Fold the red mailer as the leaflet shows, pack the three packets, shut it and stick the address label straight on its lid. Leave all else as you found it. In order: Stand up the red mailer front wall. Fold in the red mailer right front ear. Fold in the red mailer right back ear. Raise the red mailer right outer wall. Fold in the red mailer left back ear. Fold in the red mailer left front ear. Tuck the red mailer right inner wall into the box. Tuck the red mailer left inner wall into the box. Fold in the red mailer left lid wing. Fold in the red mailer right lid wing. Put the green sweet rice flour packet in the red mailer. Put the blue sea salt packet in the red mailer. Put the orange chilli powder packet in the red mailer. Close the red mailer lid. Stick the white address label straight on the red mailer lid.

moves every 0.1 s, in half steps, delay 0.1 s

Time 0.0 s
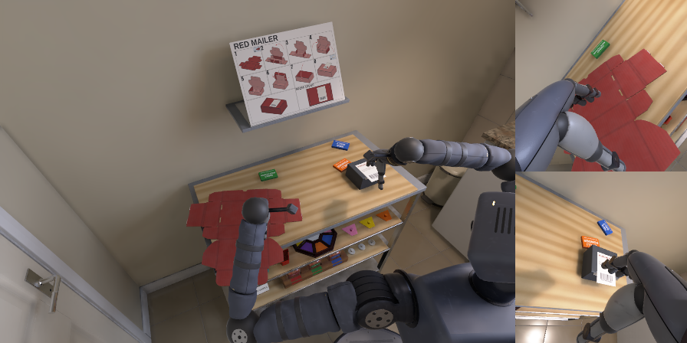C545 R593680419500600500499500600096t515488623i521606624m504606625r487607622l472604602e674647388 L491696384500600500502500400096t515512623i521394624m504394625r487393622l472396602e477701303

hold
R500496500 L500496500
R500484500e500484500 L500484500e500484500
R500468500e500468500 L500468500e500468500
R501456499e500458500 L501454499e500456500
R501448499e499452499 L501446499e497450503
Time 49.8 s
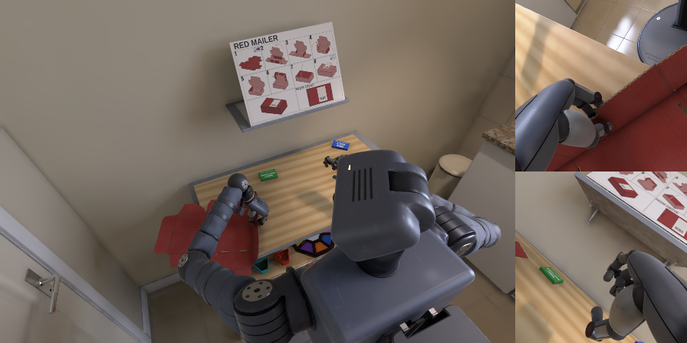C545 R559698444451574546446433551026t516518607i516575608m506544574r490540566l479539559e659694363 L481728406470595503405470506000t517458624i529446625m505447624r490457556l478458551e439689341

L511500464497546500500i493517492m500512493
L511500467499546499500t499470484i497521490
L509500468500546500500
L509500471500546500500
L510500475499546501500t500469483i496517491
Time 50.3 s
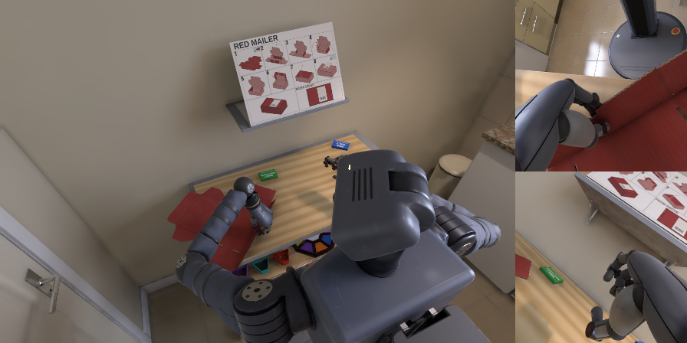C545 R559698444451574546446433551026t516518607i516575608m506544574r490540566l479539559e659694363 L484728397474595515416470545000t514457623i524446625m509446624r490457556l478458551e438689339

L510500478499546501500e494480508
L511500482500546500500i497519491e489470512
L510500484500546500500i500521489e488466513
R500500500 L507500486500540500500e491468514
L502500493500522500500t502470483i497519490m496514492e494478508
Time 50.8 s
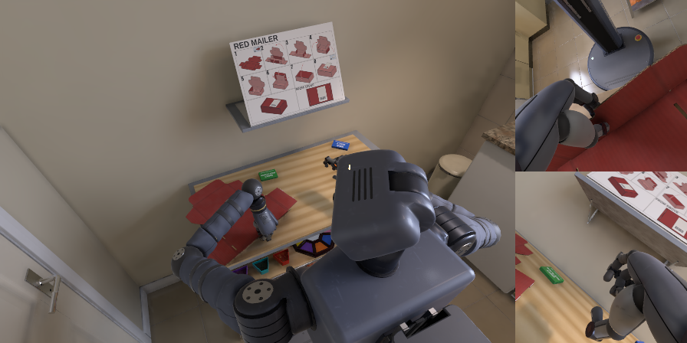C545 R559699444451574546446433551026t516518607i516575608m506544574r490540566l479539559e659694363 L487728392482595525442469576000t513457623i523445625m509445624r490457556l478458551e436684341

hold
hold
L500500500499500501500
hold
Lt502480491i499513495m501510495
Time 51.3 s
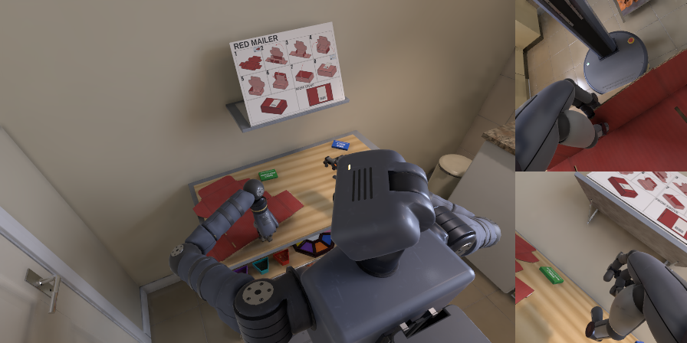C545 R559698444451574546446433551026t516518607i516575608m506544574r490540566l479539559e659694363 L487728392483595526447469579000t512457623i522445625m504445624r490457556l478458551e435681342

Lt500495498i500503499m500502499
Lt500501500i499499500m500499500
Lt500502500i499498500m499498500
Lt500503500i499497500m499497500
Lt500506500i500495500m500495500r500501501l500500501
Lt501517500i501486500m501486500r500502504l501502503
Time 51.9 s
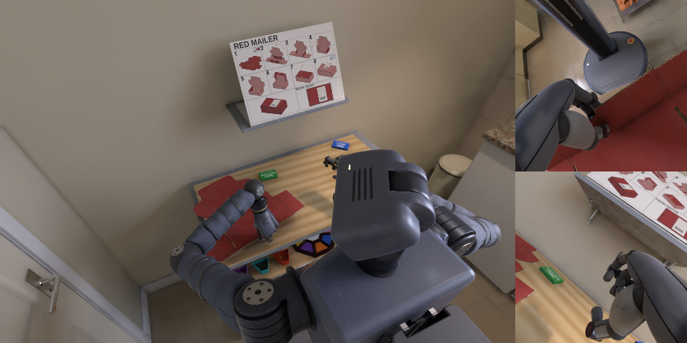C545 R559698444451574546446433551026t516518607i516575608m506544574r490540566l479539559e659694363 L487728392483595525447469579003t512460623i522443625m504443625r490457556l478458551e435681343

Lt502516501l501503504
Li501491500m502491500r500502508l500501504
L500502500r500501507l500500503
Lt501502500r500500507l500500503
Lr500500505
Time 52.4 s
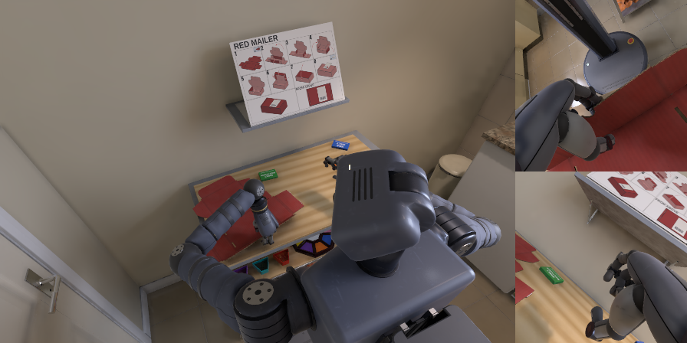C545 R559698444451574546446433551026t516518607i516575608m506544574r490540566l479539559e659694363 L487728392483595525447469579034t514477624i523428625m506428625r490460564l478460556e435681342

Lr500500504
Ll501500501
hold
hold
Ri500501500 Ll500501501
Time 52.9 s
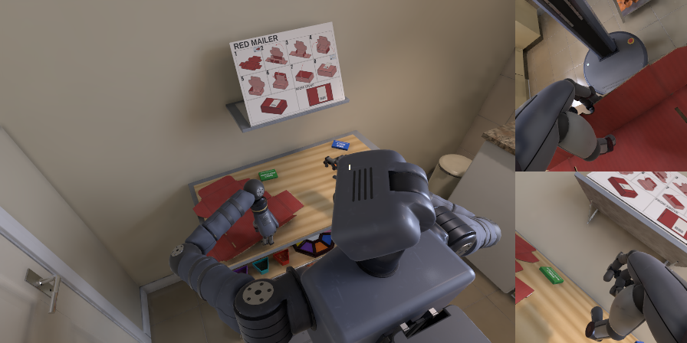C545 R559698444451574546446433551026t516518607i516575608m506544574r490540566l479539559e659694363 L487728392483595525447469579035t515478624i523428625m506428625r490460569l479460558e435681342

Rt501498505i500505507m499500507
Rt501489514i502515515m499505525 Lr500500499
Rt500478516i502524515m499529544
Rt498474510i506522508m497552541 Lr500500498
Rt499481503i506510502m501554523 Lr500500498
Rt499491499i505505499m503535505 Lr500500498
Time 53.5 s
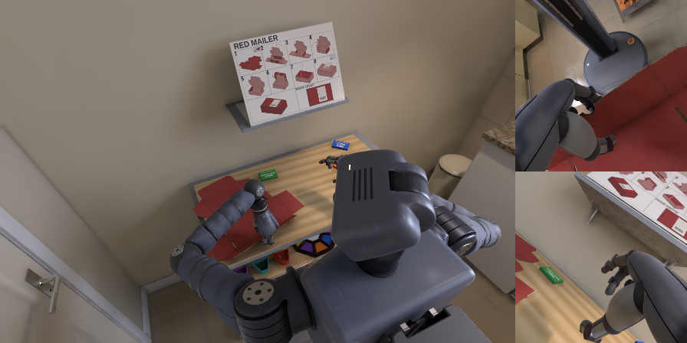C545 R559698444451574546446433551062t517501623i518598625m503559613r490540566l479539559e659694363 L487728392483595525447469579035t515478624i523428625m506428625r490460569l479461560e435681342

Lr500500498
Lr500500498
Rm501502500
R489502491499502499500t500510501i500490501m501493500 L501492499
R456504462495504494500t500517501i500484501m500488500 L506468489
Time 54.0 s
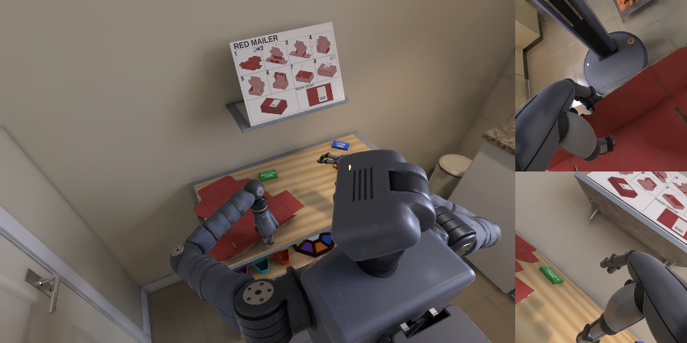C545 R559698444451574547446433551096t515488623i524606624m506606625r490540566l479539559e659694363 L487728392483595525447469579035t515478624i523428625m506428625r490460566l479461559e435681342

R425504436492504491500i500486501m500488500 L511442482e487462509
R411502424491506492500t500512500i500488500m500488500 L506424489r500500501e484442515
R411504424491508492500t499515500i500488500m500488500 L490422506501496499500e482432513
R412504425491508490500t500515500i500489500m500488500 L466440530503484492500e477442499
R412506425491506490500t500506500i500489500m500488500 L443466550504470486500
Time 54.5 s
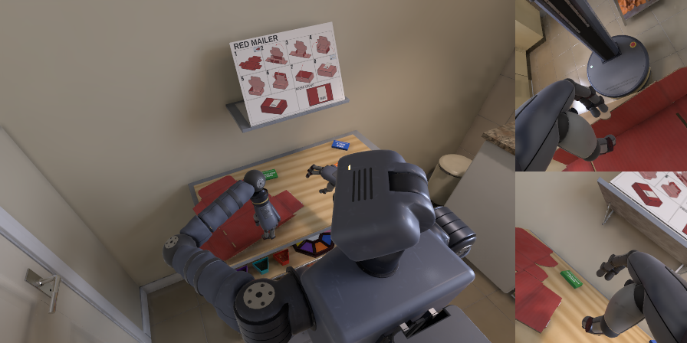C545 R542700429458580543445440558061t515510624i524584625m506587625r490540566l479539559e640713363 L488714390483595526446469578035t515478624i523428625m506428625r490460566l479461560e432670345

R411508427489506491500t500503500i500495500m500490500 L421496562507458478500
R411512427489506491500t500502500i500496500m500495500 L410516564510448475500
R412518425491506492500m500497500 L405524565512444474500
R415526425491506492500t500503500i500497500m500498500e406516484 L407524567512442474500
R418528428489506491500t500499500i500499500m500499500e424500514 L408524565512442474500
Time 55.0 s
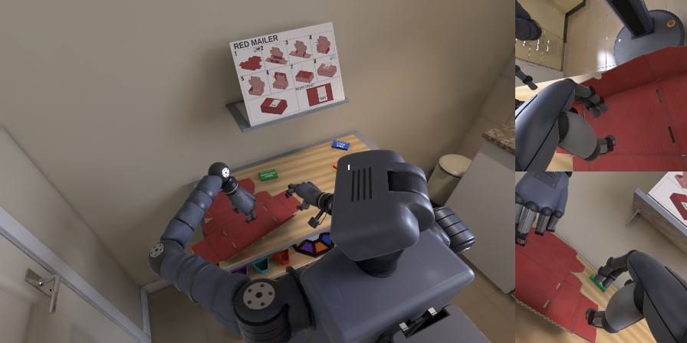C545 R518703409468587538445450567040t515519624i524574625m506574625r490540566l479539559e608725360 L468712406491596527415478549035t515478624i523428625m506428625r490460566l479461560e426669337

R419530430489506491500t500501500e423496512 L409526567510444475500
R416532430491506492500i500501500e414502485 L408526568512444474500
R415532428491506492500e410502465 L407526567512442474500
R415530425489506491500e413492481 L407524564512442474500
R426526435491504492500e429482507 L421522556510450478500
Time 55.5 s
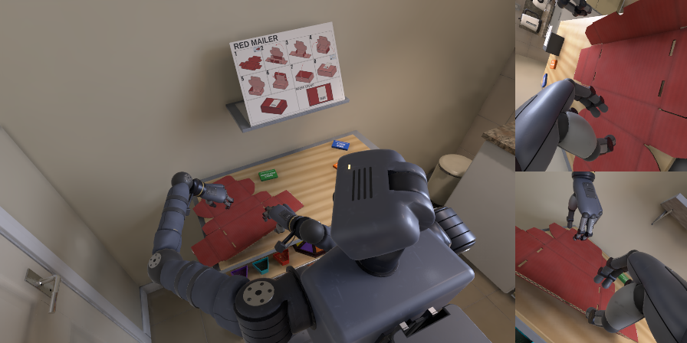C545 R496711390477592532446461574038t515520624i524573625m506573625r490540566l479539559e585726358 L444718424499595533400500497035t515478624i523428625m506428625r490460566l479461560e425674334

R460514466495502497500e462486515 L457516536506470489500
R491504492 L488506513503490497500
R503500500
hold
hold
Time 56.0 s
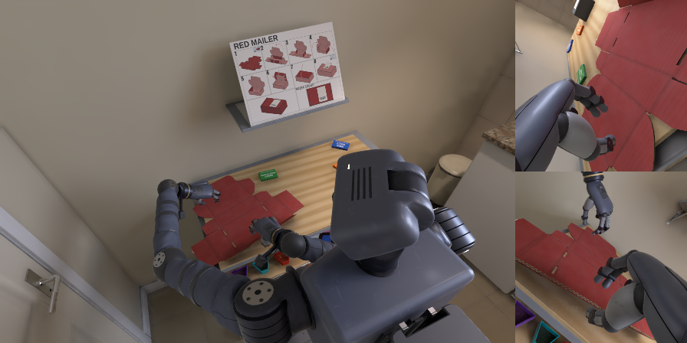C545 R487715381480594528446466577038t515520624i524573625m506573625r490540566l479539559e576723359 L433721432501593537404511474035t515478624i523428625m506428625r490460566l479461560e427675336

hold
L501502501
hold
L503498500
L503498500
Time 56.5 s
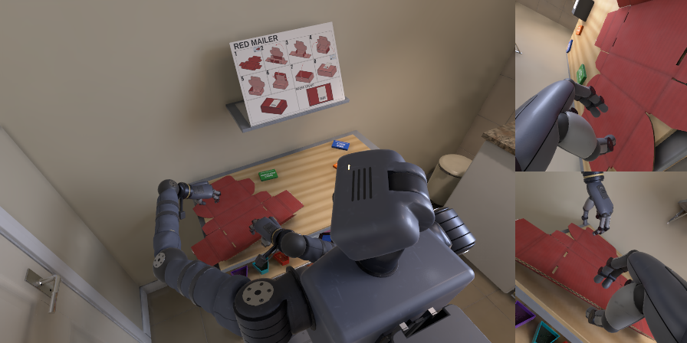C545 R486715381480594528446466577038t515520624i524573625m506573625r490540566l479539559e576723359 L433721432501593537404511474035t515478624i523428625m506428625r490460566l479461560e428675336

L501498501
hold
hold
R497526505509500508500e525498526
R492550509516500512500e546500534
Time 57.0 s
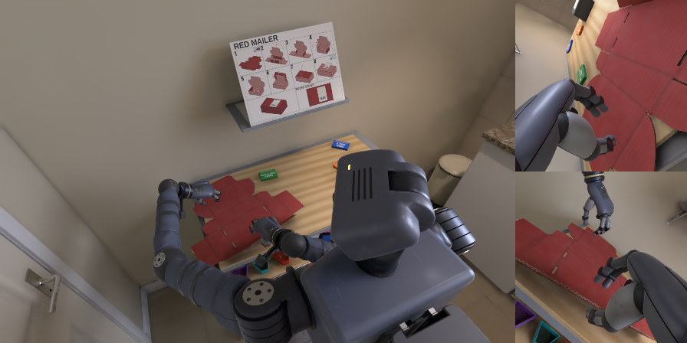C545 R487715381480594528446466577038t515520624i524573625m506573625r490540566l479539559e576723359 L434721432501593537404511474035t515478624i523428625m506428625r490460566l479461560e428675336

R490554516514500509500e537500521
R486542520
R485536522
R485532522
R491520514
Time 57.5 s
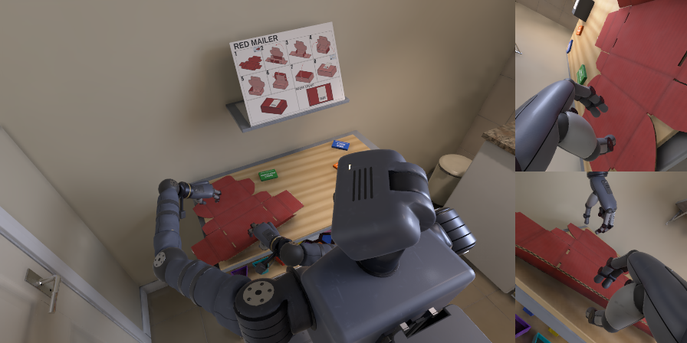C545 R483727386475590536448456574038t515520624i524573625m506573625r490540566l479539559e583723363 L434721432501593537404511474035t515478624i523428625m506428625r490460566l479461560e428675336

hold
hold
hold
hold
hold
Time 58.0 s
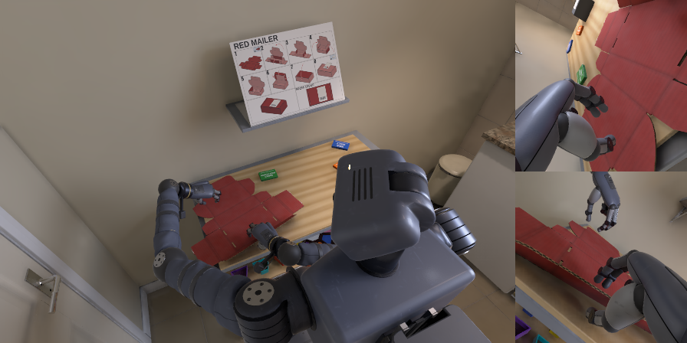C545 R482729387475590536448456574038t515520624i524573625m506573625r490540566l479539559e583723364 L434721432501593537404511474035t515478624i523428625m506428625r490460566l479461560e428675336

Rt500505500i500495500m500495500
hold
Rt500505500i500495500m500495500
R500500500t500504500i500494500m500495500
Rt500504500i500495500m500495500
Rt500504500i500494500m500495500
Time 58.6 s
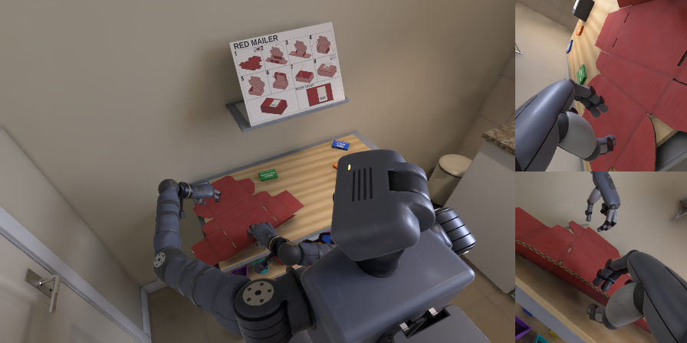C545 R482729387475590536448456574025t515526624i524567626m506567625r490540566l479539559e583723364 L434721432501593537404511474035t515478624i523428625m506428625r490460566l479461560e428675336

Rt500504500i500494500m500495500
Rt500504500i500494500m500495500
Rt500504500i500494500m500495500
Rt499504500i500494500m500495500
Rt499504500i500494500m500495500
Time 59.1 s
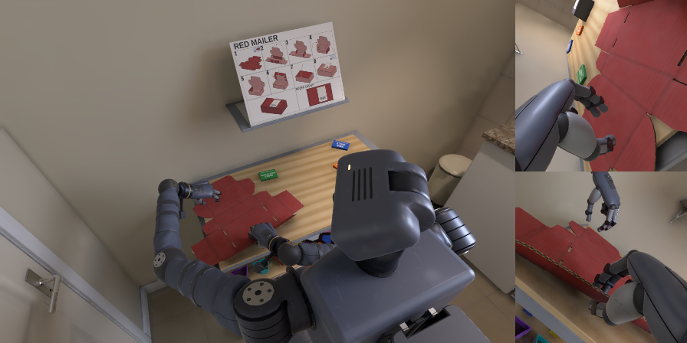C545 R482729388475590536448456574011t516532624i524557626m506559625r490540566l479539559e583723364 L434721432501593537404511474035t515478624i523428625m506428625r490460566l479461560e428675336

Rt500505500i500495500m500495500
Rt500505500m500495500
Rt500503500i499498499
Rt501514495i497490496m499494496r500500499l500500499
Rt503528487i495484493m499488492r500500497l500500497
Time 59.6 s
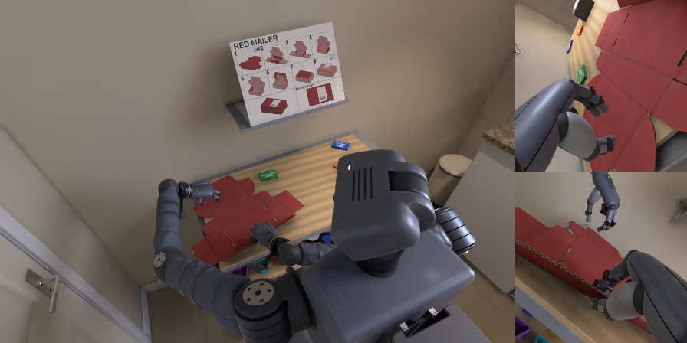C545 R482729388475590536448456574001t515536625i524552626m506553626r490540566l479539559e583723364 L434721432501593537404511474035t515478624i523428625m506428625r490460566l479461560e428675336

Rt506538478i494481490m499484489
Rm498486492r500500497l501500497
Rr500500497
Rt506536480m499486491l501501498
Rr499500497l500500498
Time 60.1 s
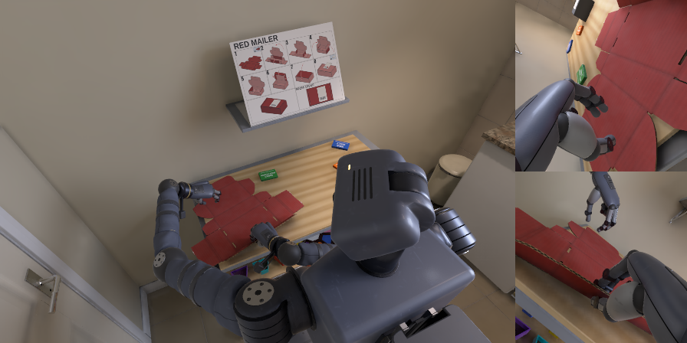C545 R482729388475590536448456574000t515539624i524550626m507551624r491540562l479539556e583723364 L434721432501593537404511474035t515478624i523428625m506428625r490460566l479461560e428675336

hold
Rr500501497l500500498
hold
hold
R503502500m500486492r499501498l500501499
R504502499 L497500497 B501500503
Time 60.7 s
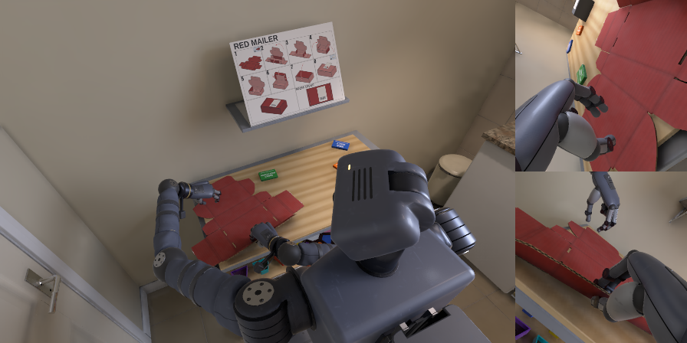C545 R482729388475590536448456574000t515539624i525550626m505551624r490541557l479540552e583723364 L434721432501593537404511474035t515478624i523428625m506428625r490460566l479461560e428675336

R507502499499502499500 L495500494500498500500 B502500506
R507502499r500502499l500501499 L489500491 B502500510
R506502498500502500500 L488500489500498500500 B503500512
R511502498500502500500 L488500487500498500500 B504500515
R516502500500504500500 L488500489500496500500 B505500517
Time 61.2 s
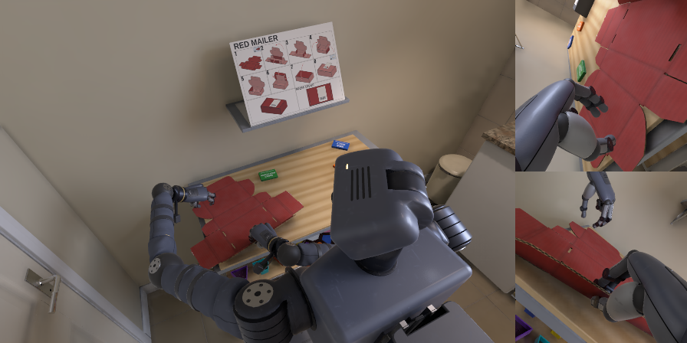C545 R481729386474590536448456573000t515539624i525551626m505551624r490543556l478542551e582724365 L427721428499593537405511470035t515478624i523428625m506428625r490460566l479461560e425676332

R518502503499504499500 L489500491 B505500519
R522502504499506499500 L491500490 B506500521
R527502506500506500500 L492500491500498500500 B506500522
R527502506500506500500e518502503 L493500493 B506500523
R528502507500508500500e517502504 L496500496 B506500523
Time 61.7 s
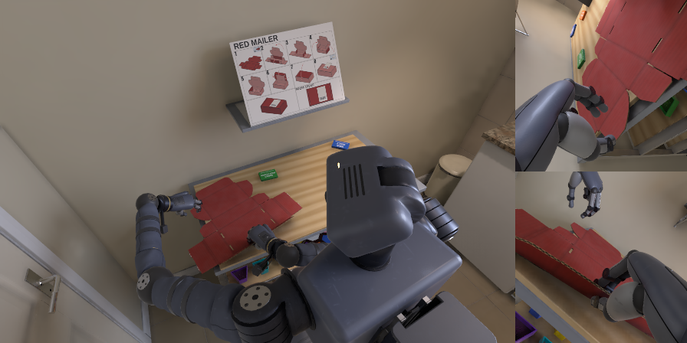C545 R479729385473590535446456572000t515539624i525551626m505550624r490543556l478542551e580725369 L414721418495593536408510461035t515478624i523428625m506428625r490460566l479461560e421676322

R529502509500508500500 L497500497 B507500523
R529502509500508500500 B507500523
R529502512499508499500 B506500522
R529502512499508499500 L500500503 B505500521
R528502510500508500500t505536480i493480490m500487493 L504500504 B505500519
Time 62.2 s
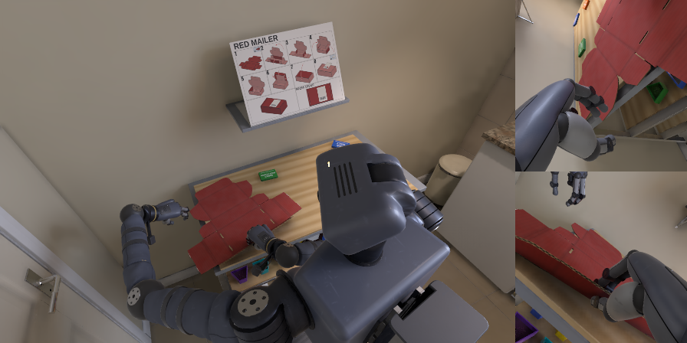C545 R479729385473590534445456572000t515539624i525551626m505550624r490543556l478542551e577726374 L404721409492593536412510454035t515478624i523428625m506428625r490460566l479461560e417676313

R526502512501508499500 L505500506 B505500517
R526502512501508499500 L506500510500502500500 B504500514
R525502513500506500500 L506500513 B503500511
R522502513500506500500 L509498513500502500500 B502500509
R516502512500506500500 L511498512500502500500 B502500506
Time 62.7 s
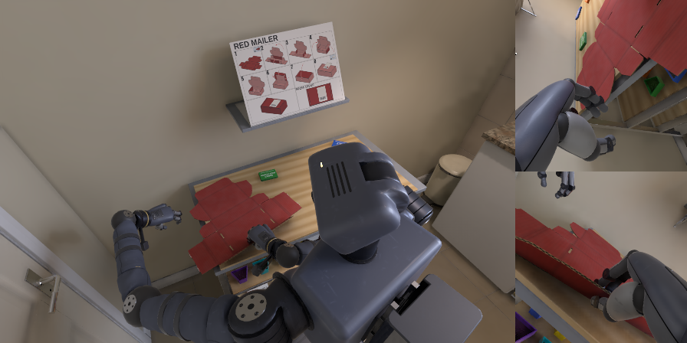C545 R479729385473590535446456572000t515539624i524551626m504551624r490543556l478542551e577726377 L398721405491593536414511450035t515478624i523428625m506428625r490460566l479461560e416676310

R512502511e507498507 L509500513500504500500
R511502509499504499500e505496509 L508500515
R508502509 L509500513500502500500
R505502506 L507500507
R504502504 L504500504
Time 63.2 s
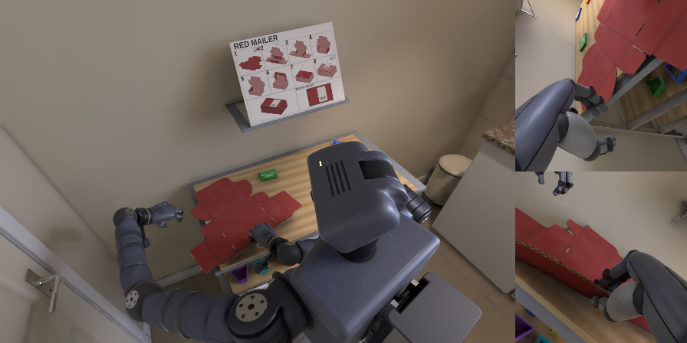C545 R481729387475590535448457573000t514539624i524550626m504551624r490543556l478542551e577726379 L399721407491593536413511451035t515478624i523428625m506428625r490460566l479461560e417676312

hold
hold
Rt504535480i493480489m501486491
hold
hold
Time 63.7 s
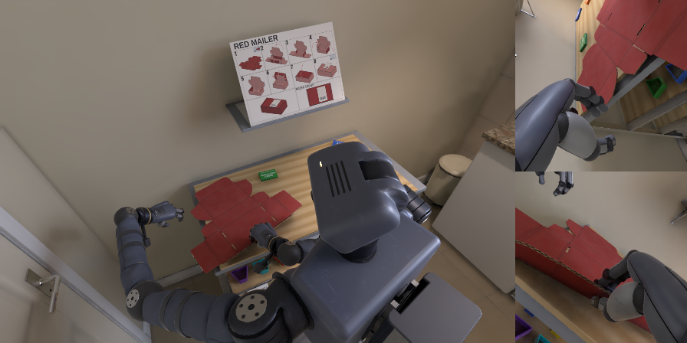C545 R481729387475590535448457573000t514539624i524550625m505551624r490543556l478542551e578726379 L399721407491593536413511451035t515478624i523428625m506428625r490460566l479461560e417676313

Rm499487493 L499500499
R500500500 L500500500t501500501i501498500m500500501
Lt520493500i502484501m500492503r500500502
Lt543471490i502463495m500473504r499497524l500500510
Lt549451474i502444481m499442493r495464551l495487534
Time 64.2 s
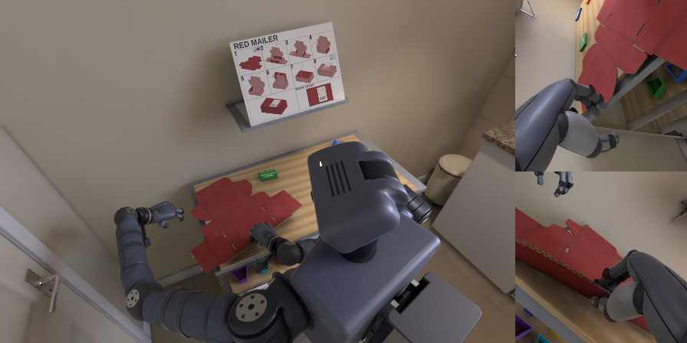C545 R481729387475590535448457574000t514539623i525550625m505551624r490543556l478542551e578726379 L399721407491593536413511451040t528475625i525417626m506422627r490460568l479461560e417676313

Lt529439460i501450475m498432476r493411538l484448542
Lt496443458i501468478m498457479r494407507l479422516
Lt486464472m499483487r497436479l486434490
Lt489485488i500495495m500492492l495470485
Lt495495496r500491492l501490491
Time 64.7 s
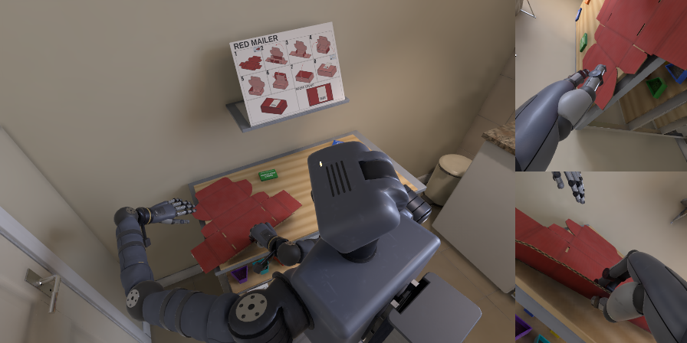C545 R481729387475590535448457574000t514539623i525550625m505551624r490543556l478542551e577726379 L399721407491593536413511451028t559398574i527358598m504352608r482360603l459384591e417676313

R500500503493498495500 L502506496t498498500i500499498l501495495
R494496511476496482500 L508528482500496500500i500500499
R489492515463494474500 L510542472500494500500t499500501
R492494509474494480500 L506530479t501501501
R497498503491496492500 L500510494500498500500t501501501i500501500
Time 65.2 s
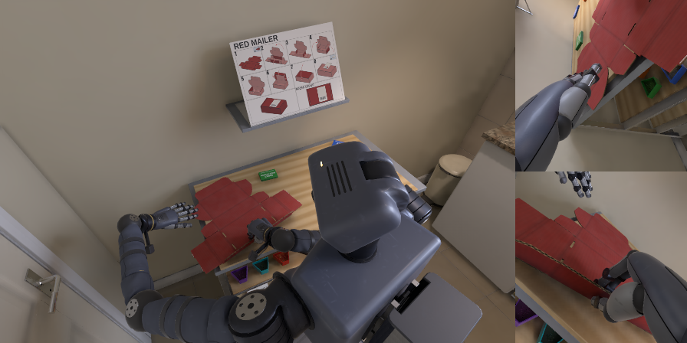C545 R481728388486597518441477578000t514539623i525550625m505551624r490543556l478542551e572725379 L401727404490593535415511449028t556396574i526359600m505347602r483355598l460377585e417679308

Ri493479489 Lt499500501
Li501497496
Lt499500500i501495494
hold
L497500497
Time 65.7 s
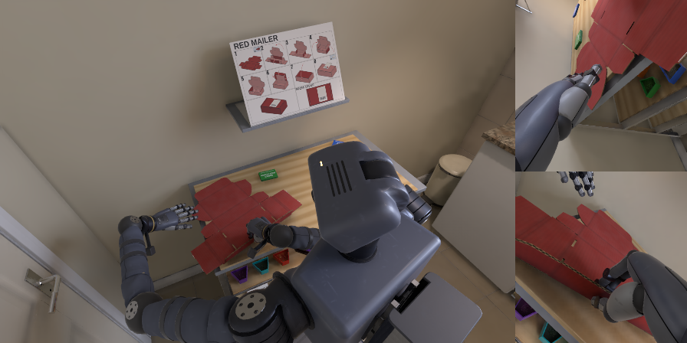C545 R481728388487598517440479578000t514539623i524550625m505551624r490543556l478542551e570725379 L401727403490593535415511448028t555396575i527359601m505347602r483355598l460377585e417680307

hold
L499500499i500501500
hold
Li500497496
hold
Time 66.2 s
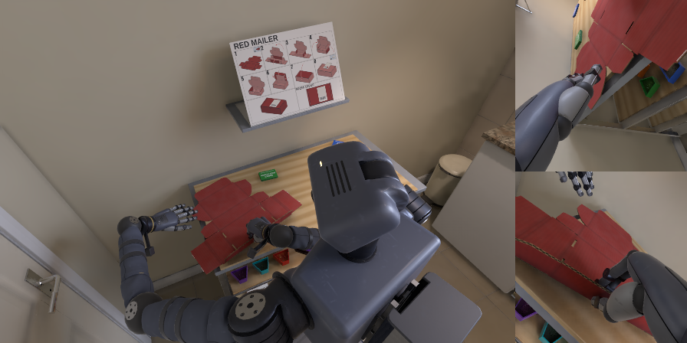C545 R481728388487598517440479577000t514539623i524550625m505551624r490543556l478542551e570725379 L400727403490593535415511448027t556396574i526362603m505347602r483355598l460377585e417680307

Re497490527
R499498499e493474562
Re490462579
R501500501e488456580
Re485452577
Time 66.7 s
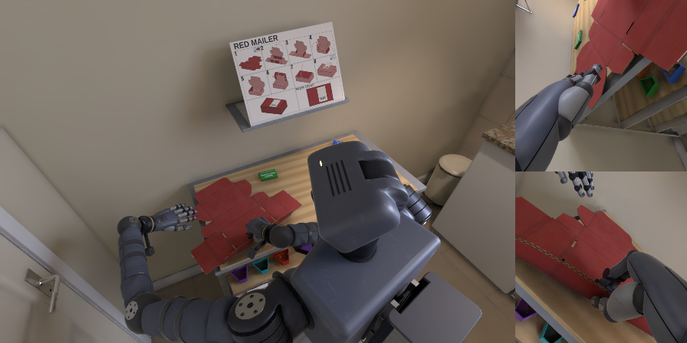C545 R480728388487598517440479577000t514539623i524551625m505551624r490543556l478542551e569720390 L400727403490593535415511448028t556396574i526360601m505347602r483355598l460377585e417679307

Re481448573
Re479444567
Re478442562
Re475438557
Re476440548
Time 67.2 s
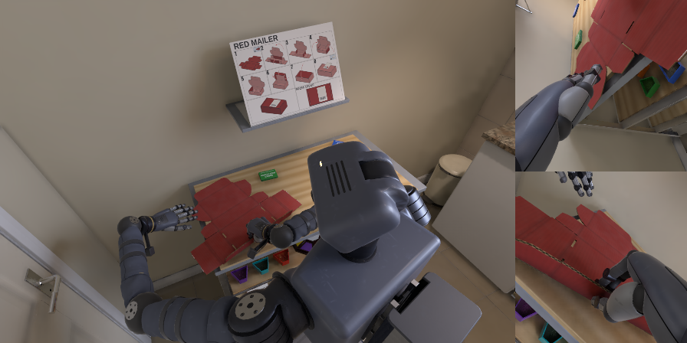C545 R481728388487598517440479577000t514539623i524550625m505551624r490543556l478542551e565706408 L400727403490593535415511448028t556396574i526360601m505347602r483355598l460377585e417680307

hold
Re494486511
hold
hold
Rt503535481i494478488
